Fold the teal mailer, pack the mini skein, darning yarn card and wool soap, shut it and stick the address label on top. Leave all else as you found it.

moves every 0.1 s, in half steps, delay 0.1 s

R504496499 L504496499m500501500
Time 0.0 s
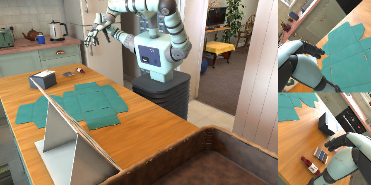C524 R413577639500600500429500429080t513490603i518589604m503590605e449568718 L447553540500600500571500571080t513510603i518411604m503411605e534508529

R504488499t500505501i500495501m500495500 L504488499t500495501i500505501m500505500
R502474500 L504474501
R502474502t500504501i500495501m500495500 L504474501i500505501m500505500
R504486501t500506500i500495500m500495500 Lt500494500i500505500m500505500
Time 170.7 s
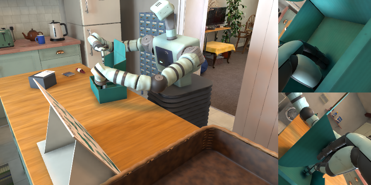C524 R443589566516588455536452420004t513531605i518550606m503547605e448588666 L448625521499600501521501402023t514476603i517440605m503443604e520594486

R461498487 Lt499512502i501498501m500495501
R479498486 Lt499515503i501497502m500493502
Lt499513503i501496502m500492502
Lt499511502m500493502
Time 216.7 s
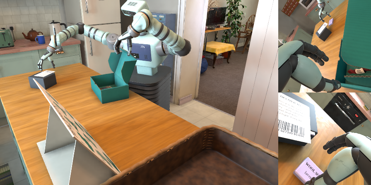C524 R337609603504600494418500443072t512497604i518582605m503582605e382553688 L478563517490599502592510461044t513489605i518433605m504432605e557560533

R493500505
R502496502
R504494501500500500500
hold
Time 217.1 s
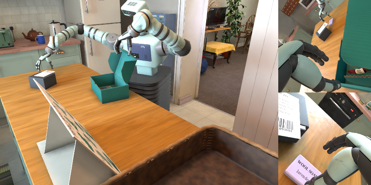C524 R333611605503600494415500447072t512497604i518582605m503582605e382554688 L478563517490599502592510461044t513489605i518433605m504432605e557560533

hold
R504520501t500499500i500501500m500501500
R505540503
R503542506i500501500
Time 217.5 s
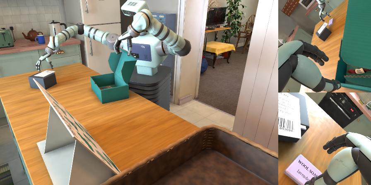C524 R333612605504600494415500448073t512497604i518582605m503582605e382554687 L478563517490599502592510461044t513489605i518433605m504432605e557560533

R503536504
R504532501
R504528501
R502516502
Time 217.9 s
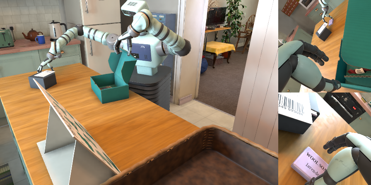C524 R334622605504600494415500448074t512496604i518583605m503583605e381556686 L478563517490599502592510461044t513489605i518433605m504432605e557560533

R502502502
hold
hold
Rt500504500i500497500m500497500
Rt500506500i500495500m500495500
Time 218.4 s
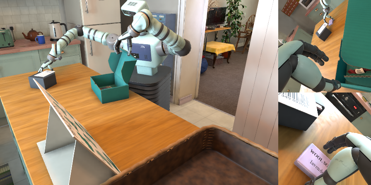C524 R334624606504600494415500448074t512496604i518583605m503583605e381557686 L478563517490599502592510461044t513489605i518433605m504432605e557560533

Ri500495500m500495500
Rt500505500i500495500m500495500
Rt500506500i500495500m500495500
Rt500506500i500495500m500495500
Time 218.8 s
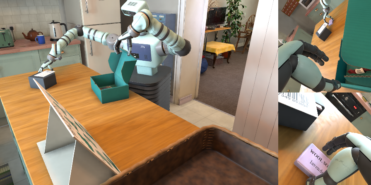C524 R334624606504600494415500448062t513502604i518577605m503577605e381557686 L478563517490599502592510461044t513489605i518433605m504432605e557560533

Rt500505500i500495500m500495500
Rt500505500i500495500m500495500
Rt500505500i500495500m500495500
Rt500505500i500495500m500495500
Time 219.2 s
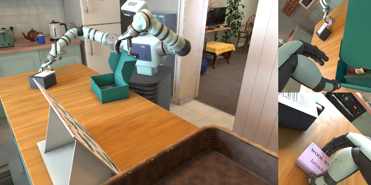C524 R334624606504600494415500448050t513508604i518571605m503571605e381557686 L478563517490599502592510461044t513489605i518433605m504432605e557560533

Rt501500500i500499500m500495500
Rt500502500i500499500m500499500
Rt500508500i500496500m500499500
Rt500515498i500492499m500498499
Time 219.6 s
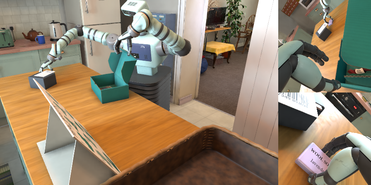C524 R334624606504600494415500448048t513508604i518569605m503568605e381557686 L478563517490599502592510461044t513489605i518433605m504432605e557560533

Rt500515498i500491499m500496499
Rt501515498i500490499m500494499
hold
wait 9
R502470502
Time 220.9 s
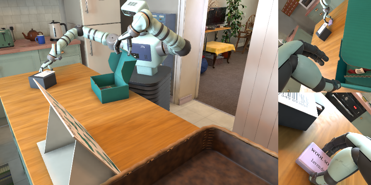C524 R334624606504600494415500448045t512511604i518568605m503568605e381557686 L478563517490599502592510461044t513489605i518433605m504432605e557560533

R504444501
R516434497500498500500
R531436492500492500500
R558452483500480500500
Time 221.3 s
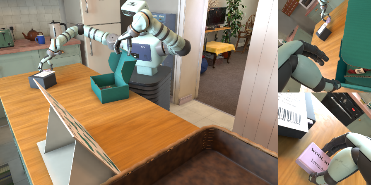C524 R336614605504600494416500446045t512511604i518568605m503568605e382554688 L478563517490599502592510461044t513489605i518433605m504432605e557560533

R581472474500468500500
R589482467500464500500
R593484464500464500500
R592484460500464498500
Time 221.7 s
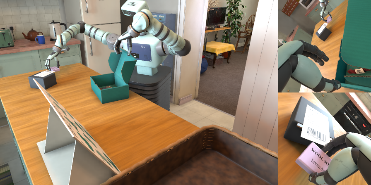C524 R353608599504600495430499429045t513511604i518568605m503568605e384551690 L478563517490599502592510461044t513489605i518433605m504432605e557560533

R589486457500464498500
R589486453500464498500
R588484449500464500500e480516459
R585484445500464500500e478516451
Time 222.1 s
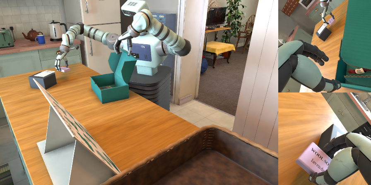C524 R372606589506600497452500412045t513511604i518568605m503568605e382553686 L478563517490599502592510461044t513489605i518433605m504432605e557560533

R583484445500464500500
R583486445500466498500
R583486445498466498500
R583486445498466498500
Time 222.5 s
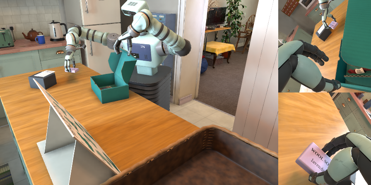C524 R390603577506600499477500403045t513511604i518568605m503568605e378557675 L478563516490599502592510461044t513489605i518433605m504432605e557560533

R584484447500464500500
R583484445500464500500
R583484445500466498500e502510414
R586486451500466498500e507512417
